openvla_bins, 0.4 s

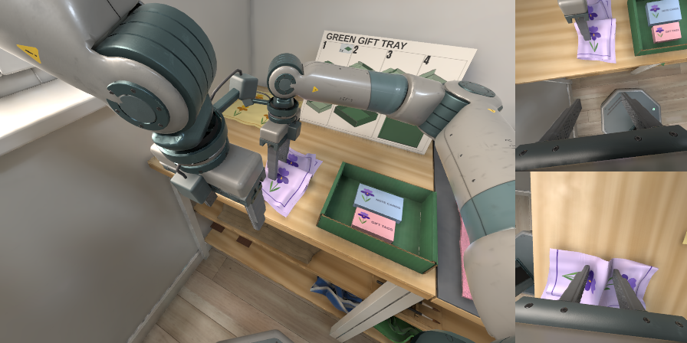R 57 -9 620, 0 71 71, 50 -61 61, 52. L -42 66 379, 12 54 83, 88 34 -34, 90. Base. Head -10 45. Camera 447, 0 -71 -71

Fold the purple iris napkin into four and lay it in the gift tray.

128 128 128 129 127 128 93 128 128 128 128 128 128 178 128 128 128 128 128
